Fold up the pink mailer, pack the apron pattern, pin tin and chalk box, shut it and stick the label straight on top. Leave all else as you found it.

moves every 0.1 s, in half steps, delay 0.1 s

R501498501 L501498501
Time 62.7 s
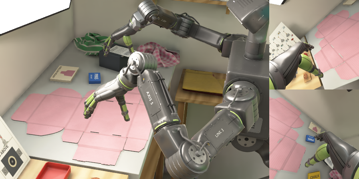C529 R492681643501600500403501525096t515488623i521606624m504606625r487607622l472604602e559665692 L486678531500600500597500474096t515512623i521394624m504394625r487393622l472396602e541672468

B498505502
B492516507
B485530514
L505498489 B479540518
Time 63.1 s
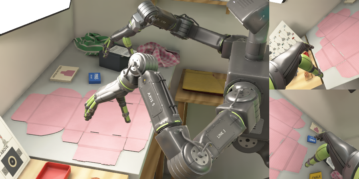C529 R492681635501600500403501523096t515488623i521606624m504606625r487607622l472604602e558665683 L489678523500600499597500476096t515512623i521394624m504394625r487393622l472396602e545672459

B477543519
B480538517
B486528513
B494513506
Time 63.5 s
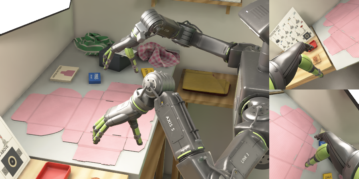C529 R495680609501600501402501519096t515488623i521606624m504606625r487607622l472604602e557665666 L496679497499600500598501481096t515512623i521394624m504394625r487393622l472396602e553672441

hold
hold
hold
hold
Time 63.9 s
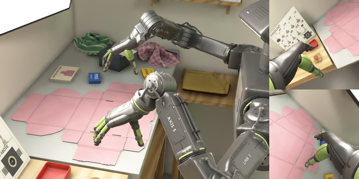C529 R494681610501600500402501518096t515488623i521606624m504606625r487607622l472604602e557665662 L496678498500600499598500481096t515512623i521394624m504394625r487393622l472396602e555672438

hold
hold
hold
hold
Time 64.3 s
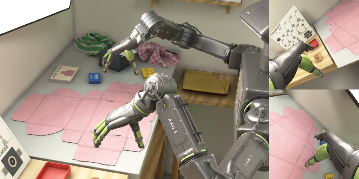C529 R494681608501600501402501518096t515488623i521606624m504606625r487607622l472604602e557665662 L497679496500600500598500481096t515512623i521394624m504394625r487393622l472396602e555672437

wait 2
R503498500
R501502496494500500500
R501506490487502499500
R503510486479504499500e507512510
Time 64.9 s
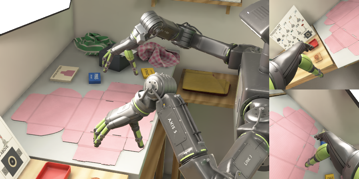C529 R494681607501600498402502518096t515488623i521606624m504606625r487607622l472604602e557666662 L497679496500600500598500481096t515512623i521394624m504394625r487393622l472396602e555672437

R504514479473504499500e512512514
R507516473466504498500e510518513
R506516467459506494500e512522514
R508512463452510492500e513528512
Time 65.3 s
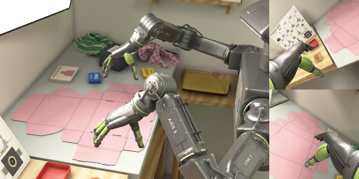C529 R495685601503597476402508521096t515488623i521606624m504606625r487607622l472604602e559669665 L497679496500600500598500481096t515512623i521394624m504394625r487393622l472396602e555672437

R511508460445514491500e517532517 Le501498499
R512504459438516487500e523530522
R515500459430518480500e524536521
R515484462425522477500e527536521
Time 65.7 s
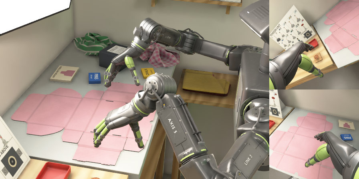C529 R497686590506577437407527524096t515488623i521606624m504606625r487607622l472604602e564676669 L497679496500600500598500481096t515512623i521394624m504394625r487393622l472396602e555672437

R516478466419526472500e533538523
R515470476413528464500e536538523
R510458487409530459500e539536523
R504452504406532454500e544536523
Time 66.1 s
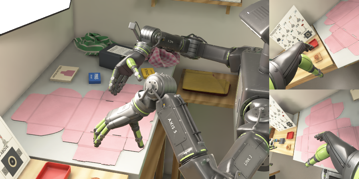C529 R499679582502525403422561514096t515488623i521606624m504606625r487607622l472604602e571684674 L497679496500600500598500481096t515512623i521394624m504394625r487393622l472396602e555672437

R499448521401532447500e547534523
R492448543397532440500e551536522
R486454561394532437500e554532522
R480462581391532434500e556528520
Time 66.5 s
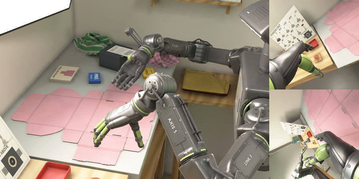C529 R498667586477465409449584480096t515488623i521606624m504606625r487607622l472604602e579690677 L497679496500600500598500481096t515512623i521394624m504394625r487393622l472396602e555672437

R472466592388528434500e550524517
R459458591386524443500e523516505
R443444576389520454500e489508492
R431446564395516460500e461504480
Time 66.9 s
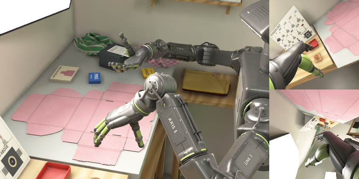C529 R487656610432432474477553419096t515488623i521606624m504606625r487607622l472604602e587694680 L497678497500600500598500481096t515512623i521394624m504394625r487393622l472396602e555672437

R426460557399516461500e453502474
R426486551404516458500e450500471
R429512545409514454500e450494471
R434534534413514449500e451494470
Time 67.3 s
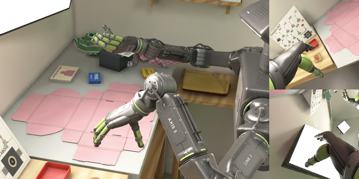C529 R470651624413459528473492404096t515488623i521606624m504606625r487607622l472604602e577694674 L496679496500600500598500481096t515512623i521394624m504394625r487393622l472396602e555672437

R445550519418514446500
R456566502424514443500
R469574486430514441500
R478568471434514439500e453474466
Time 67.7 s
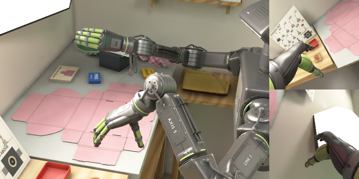C529 R458666628413520545451455426096t515488623i521606624m504606625r487607622l472604602e567692667 L496679496500600500598500481096t515512623i521394624m504394625r487393622l472396602e555672437

R487538462438516443500e447454463
R491494458443522453500e443440456
R499470460447526460500e447434454
R512476484455528463500e463446464
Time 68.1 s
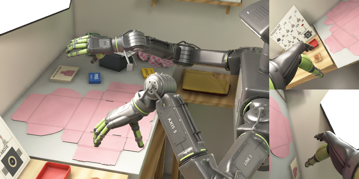C529 R456674619437570535423452457096t515488623i521606624m504606625r487607622l472604602e555681658 L496679496500600500598500481096t515512623i521394624m504394625r487393622l472396602e555672437

R526500516463530464500
R535520539467532462500
R539528546471530464500e497498497
R539528540474524467500e499504499
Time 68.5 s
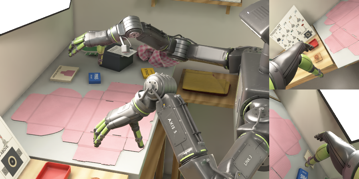C529 R462676622467592523406469489096t515488623i521606624m504606625r487607622l472604602e553677656 L497678496500600500598500481096t515512623i521394624m504394625r487393622l472396602e555672437

R540526530478522468500e500508497
R539518526482520472500e499504496
R536514521484516476500e499506496
R531512516487512479500e500500500
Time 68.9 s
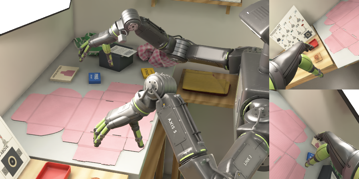C529 R471681628491599511401491507096t515488623i521606624m504606625r487607622l472604602e553678656 L496678496500600500598500481096t515512623i521394624m504394625r487393622l472396602e555672437

R527512512490510482500
R521506509491508486500
R516502507494504492500
R510500504497502494500
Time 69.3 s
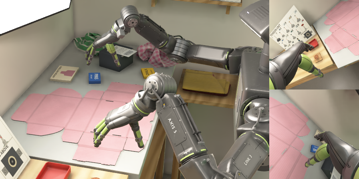C529 R477684630504600504401503514096t515488623i521606624m504606625r487607622l472604602e553678656 L497679496500600500598500481096t515512623i521394624m504394625r487393622l472396602e555672437

hold
hold
R501498501
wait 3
R503496503
hold
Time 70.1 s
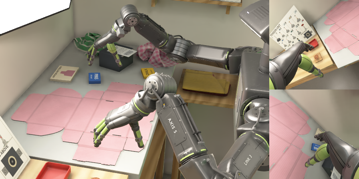C529 R478684630506600503401506515096t515488623i521606624m504606625r487607622l472604602e553678656 L496679496500600500598500481096t515512623i521394624m504394625r487393622l472396602e555672437

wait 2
Lm500501500
Li498500500m500515500r500508501l500501501
Li496500500m500547485r500538496l502520507
Li495500500m501554465r502562471l505552498
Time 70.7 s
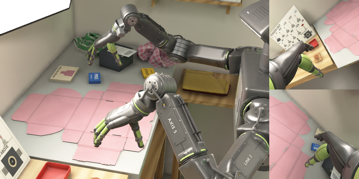C529 R478684631506600503401506515096t515488623i521606624m504606625r487607622l472604602e553678656 L496679496500600500598500481096t515512623i521394624m504398625r488395622l472396602e555672437

Lm502540454r502552451l507562471
Li498500500m502516466r503524452l505539452
Ll502512463
Lm501501495l500499484
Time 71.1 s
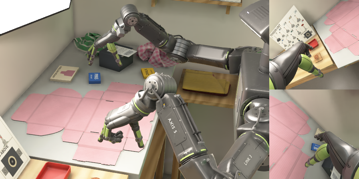C529 R478684631506600503401506515096t515488623i521606624m504606625r487607622l472604602e553678656 L497679496500600500598500481072t515512623i516395624m506456577r490460571l479462569e555672437

Ll501500498
Rm500499500 Lr500500499l501500498
Ri498500500m500485500r500492501l500498501 Ll500500498
Ri496500500m500453485r500462496l502480507
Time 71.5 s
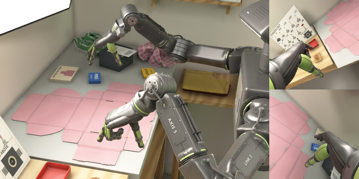C529 R478684631506600503401506515096t515488623i521606624m504602625r488605622l472604603e553678656 L496679496500600500598500481072t515512623i515394624m507456575r490460566l479461560e555672437

Ri495500500m501445465r502438471l505449498
Rm502460454r502448450l507439471
Ri498500500m502484466r503476452l505460452
Rl502487463
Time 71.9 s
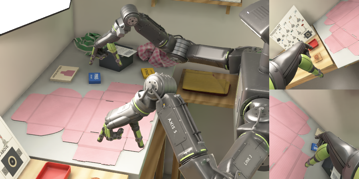C529 R478684631506600503401506515072t515488623i516604624m506545580r490540575l479538577e553678656 L496679496500600500598500481072t515512623i515394624m507456575r490460566l479461560e555672437

Rm501499495l500501483
Rr500500498l500501496
R501504501t500511501i500489501m500500499l500501498 L490504513t500489502i500511502
R499514504i500489502 L465518533499500499500
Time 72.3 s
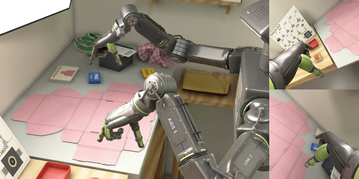C529 R478684631506600503401506515067t515491624i515602625m507544575r490540567l478539560e553678656 L496679497500600500598500481068t515510624i515398625m507456575r490460566l479461560e554672438

R493522507t500514501i500486501 L447528549t500486501i500513501
R492524509t500512500i500488500 L442532555499502499500t500490500i500511500
R493522507t500513500i500489500 L444530555499502499500t500491499i500510499
R494522506t500512500i500489500 L446528553t500491499i500510499
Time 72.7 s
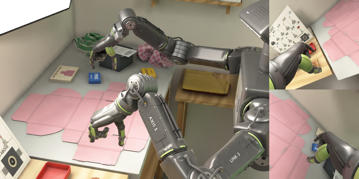C529 R476689632506600503401506515041t515508624i515585626m506544574r490540566l478539560e554681656 L483686508502600499598498480044t515494625i515414626m507456575r490460566l479461560e542676448

R494522506t500511500i500488500 L446528553497500500500t500490500i500512500
R494522506t500510500i500488500 L444530552t500489500i500512500
R493522507t500509500i500488500 L444530552497502500500t500490500i500512500
R492524506t500509500i500489500 L444530552t500491500i500512500
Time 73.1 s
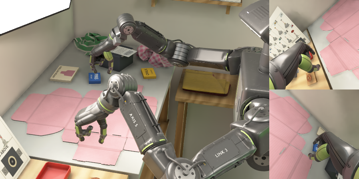C529 R474695633506600503401506515021t515521625i515570626m506544574r490540566l478539560e555684656 L471693520503600497598496479024t515481624i515429625m507456575r490460566l479461560e533679460

R493522504t500510500i500494500 L444528552t500491500i500504500
R494522503500500503500t500503499i500495499 L444528552500500500500t500490500i500505500
R496520504t501514496i502483495m500500498r500500498l501500498 L449526548499500499500t500497499i500505499m500500499e473494554
R496518504t500504499i500494499m500500499r500500499l501500500 L457520542t501487496i502518495m500500497r500500498l501499498e477494550
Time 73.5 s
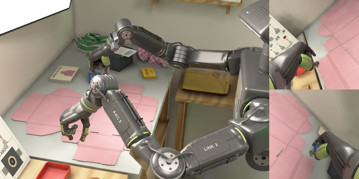C529 R472700634505600503401505515006t515531623i516558624m506544574r490540566l478539559e555686657 L459700531505600496598495479010t515471624i515437625m507456575r490460566l479461560e526679472

R496512504t501514496i502488495m500500498r500500498l501500498 L467514532t500496499i500504499m499500499r499500500l500499500
R499508501t499496502i498509502m500500501r500500501l500500501 L475512523500502503500t501484496i502511496m500500498r500500498l500499498
R500504500 L485506513t499503501i499496502m500500501r500500501l500500501
Ri498510503 L494500506500500500500t500492498i501507498m500500499r500500499l500500499
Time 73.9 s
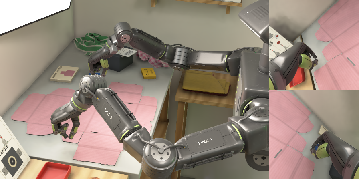C529 R471703634505600503401505515003t515534624i516559624m506544574r490540566l479539559e556687656 L453703536504600495597495478000t516461622i517448623m506456573r490460565l478460558e524679479

Lt499508503i498490503m500500502r500500502l500500501
Lr500500501
hold
hold
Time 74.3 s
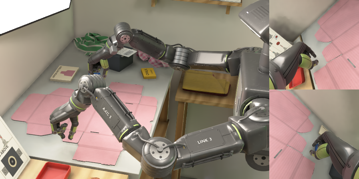C529 R471703634505600503401505515007t515531624i515562625m506544574r490540566l479539560e556687656 L453703537505600495597495478006t515468625i515439625m507456574r490460566l478460559e523679480

L503498500i500499500
L504496499
R501496499
hold
hold
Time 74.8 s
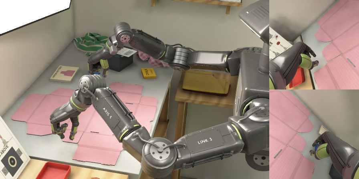C529 R471703634505600503401505515007t515531624i515562625m506544574r490540566l479539560e556687656 L453702536504600495597495478007t515469625i515438625m507456575r490460566l478460559e523679479

hold
R503500500
hold
Re500496497 Le500496500
Re503492497 Le501492499
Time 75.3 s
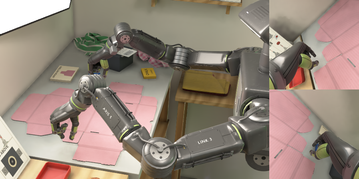C529 R471703634505600503401505515007t515531624i515562625m506544574r490540566l479539560e556687656 L453702536505600495597495478007t515469625i515438625m507456575r490460566l478460559e524679479

Re504490499 L503500500e503488497
Re503490500 L503502500e503488497
R501500501e506486500 Le503488497
Re506484500 Le504484499
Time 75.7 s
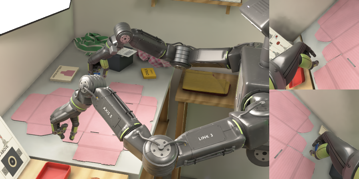C529 R471703634505600503401505515007t515531624i515562625m506544574r490540566l479539560e557685656 L453703536505600495597494478007t515469625i515438625m507456575r490460566l478460559e524676478

Re507482498 Le504482499
Re507482498 Le504482499
Re508478500 Le506478497
Re508476500 Le506478497
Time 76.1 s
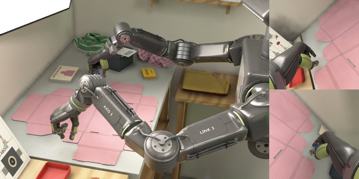C529 R471703634505600503401505515007t515531624i515562625m506544574r490540566l479539560e558682657 L453702536505600495597495478007t515469625i515438625m507456575r490460566l478460559e525673478

Re507476498 Le506478500
Re507478496 L501500499e506478500
Re507476496 Le506476500
Re507474496 Le506476500
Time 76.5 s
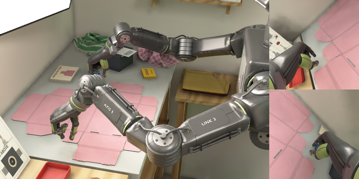C529 R471703634505600502401505515007t515531624i515562625m506544574r490540566l479539560e561676657 L453703536505600495597494478007t515469625i515438625m507456575r490460566l478460559e527666477

Re506474497 Le504476501
Re504476496 Le506478503
R501498501e504478496 Le504480504
Re503480494 L503496500e503482503
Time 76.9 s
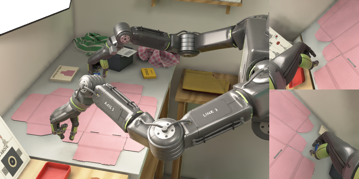C529 R471703634505600502401505515007t515531624i515562625m506544574r490540566l479539560e563671656 L453703536505600496597494478007t515469625i515438625m507456575r490460566l478460559e528661477

Re503484494 Le503484503
Re501484496 Le501486504
Re501486496 Le501488504
hold
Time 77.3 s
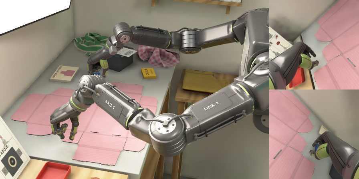C529 R471703634505600502401505515007t515531624i515562625m506544574r490540566l479539560e564667656 L453703536505600495597494478007t515469625i515438625m507456575r490460566l478460559e529658477

hold
R503496500
hold
hold
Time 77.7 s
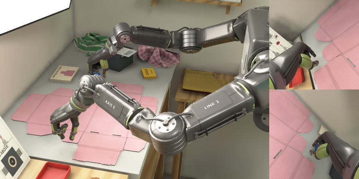C529 R471703634505600502401505515007t515531624i515562625m506544574r490540566l479539560e564667656 L453703537505600496597495478007t515469625i515438625m507456575r490460566l478460559e529658477

hold
R513516490501500499500 L509512508
R521534481 L514528517499500501500
R517538483 L513534515
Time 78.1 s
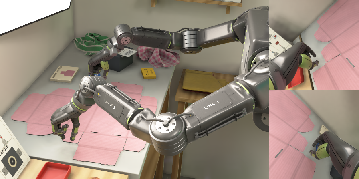C529 R473707632506600503401505515007t515531624i515562625m506544574r490540566l479539560e565669655 L454706538504600495597495478007t515469625i515438625m507456575r490460566l478460559e529660478

R506528494 L507526507
R501518499 L503520500
R501512499 L501514499
hold
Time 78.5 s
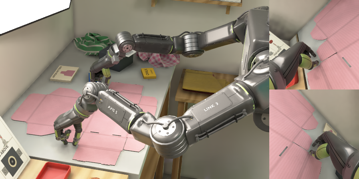C529 R474711631506600503401505515007t515531624i515562625m506544574r490540566l479539560e566671655 L455710539504600495597495478007t515469625i516439625m507456575r490460566l478460559e530662479

hold
R503502500
hold
R501502499 L503504500i499498501
R501504493 L504502507
R501506484 L506502514
